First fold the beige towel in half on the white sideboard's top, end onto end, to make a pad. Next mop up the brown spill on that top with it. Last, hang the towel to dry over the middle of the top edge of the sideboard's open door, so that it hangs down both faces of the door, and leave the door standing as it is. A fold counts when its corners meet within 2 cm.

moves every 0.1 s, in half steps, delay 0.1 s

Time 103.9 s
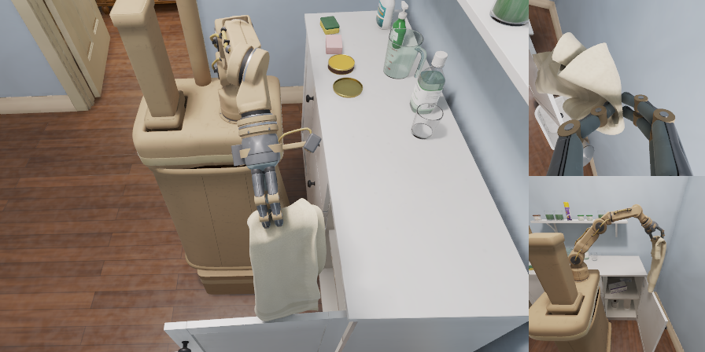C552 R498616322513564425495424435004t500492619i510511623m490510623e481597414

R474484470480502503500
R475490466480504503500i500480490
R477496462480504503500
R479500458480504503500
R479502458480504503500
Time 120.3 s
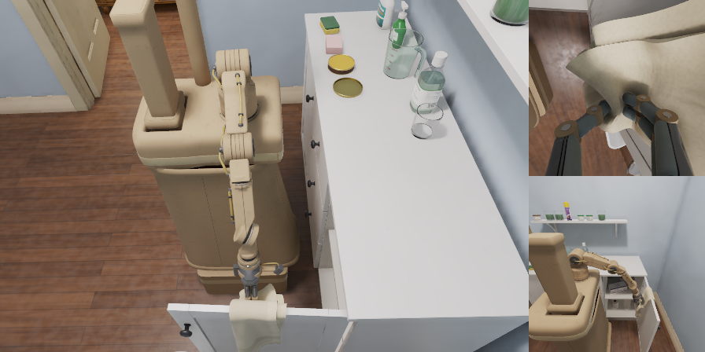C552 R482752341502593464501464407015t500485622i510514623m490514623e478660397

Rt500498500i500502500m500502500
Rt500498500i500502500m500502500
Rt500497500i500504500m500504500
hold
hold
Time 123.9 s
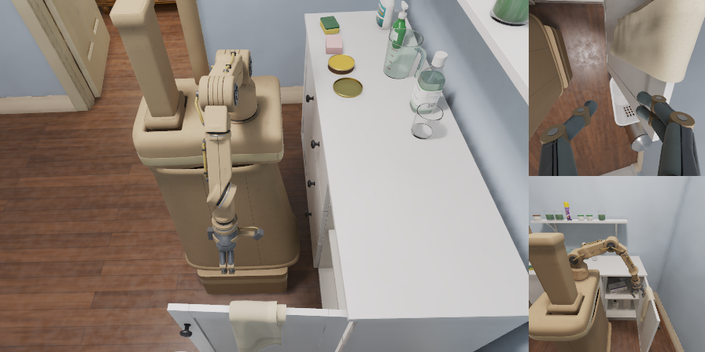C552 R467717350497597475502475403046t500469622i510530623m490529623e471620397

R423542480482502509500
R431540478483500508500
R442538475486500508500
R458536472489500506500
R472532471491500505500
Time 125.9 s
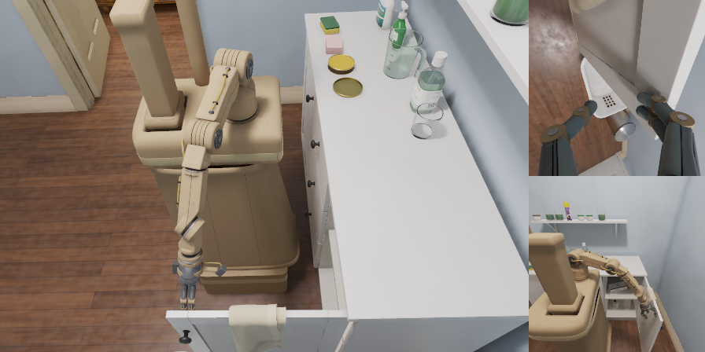C552 R442734332489589456504457410046t500469622i510530623m490529623e460648396

R501500492
R502500496
hold
hold
R502492519
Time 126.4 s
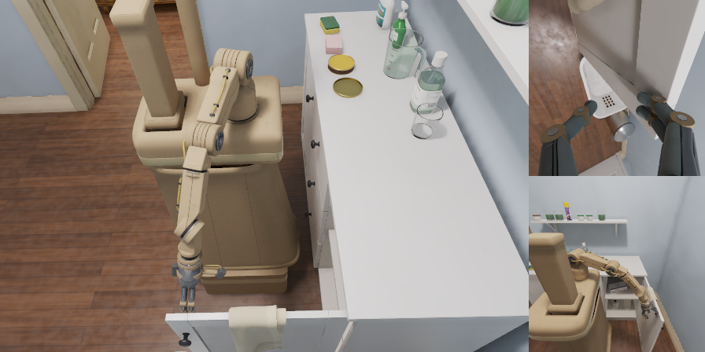C552 R442734331489589456504457410046t500469622i510530623m490529623e460650396

R503482536
R508470545504500499500
R516458546510500497500
R528444544516500495500
R535432544521500494500
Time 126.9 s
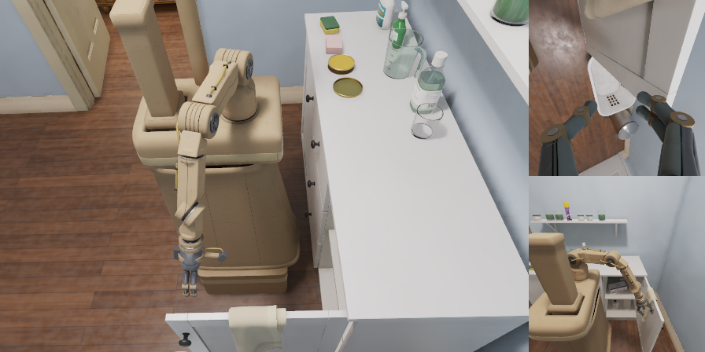C552 R445726341490591460503460408046t500469622i510530623m490529623e459635396

R536428543522500495500
R536428543523500494500
R536428543522500493500
R534434540522500493500
R524458524515500496500
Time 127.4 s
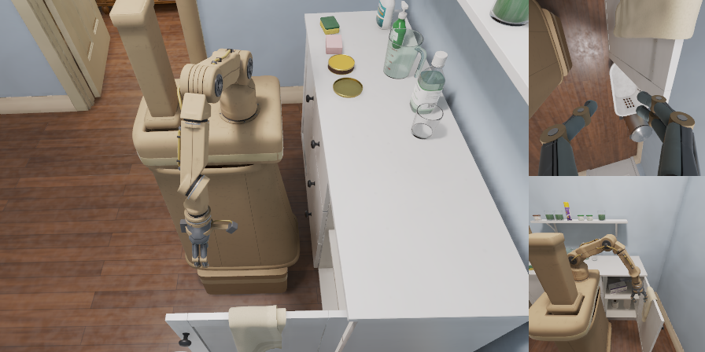C552 R454707353495598478501478402046t500469622i510530623m490529623e464614401

hold
R503498500
hold
hold
hold
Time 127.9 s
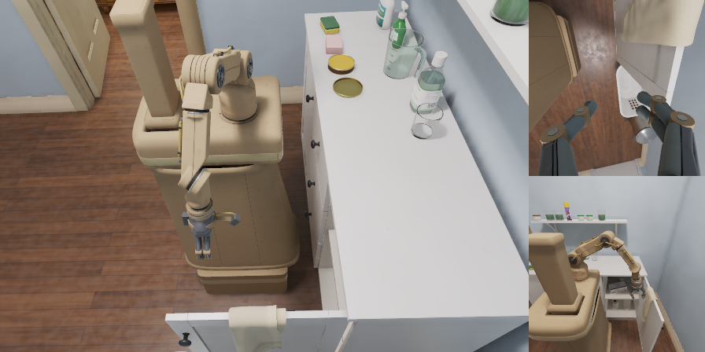C552 R456703355497598483501483402046t500469622i510530623m490529623e465610403

hold
hold
hold
hold
hold
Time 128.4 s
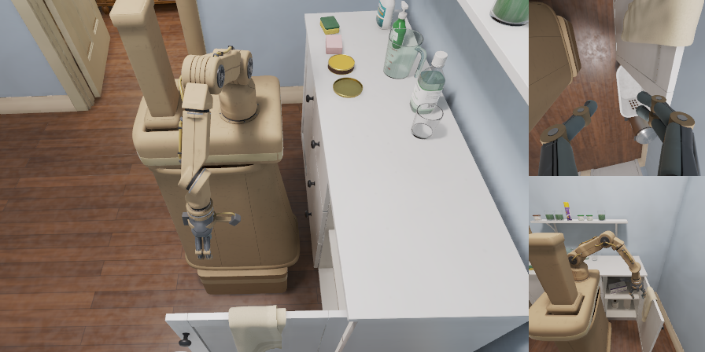C552 R456703355497598483501483401046t500469622i510530623m490529623e465610403

done
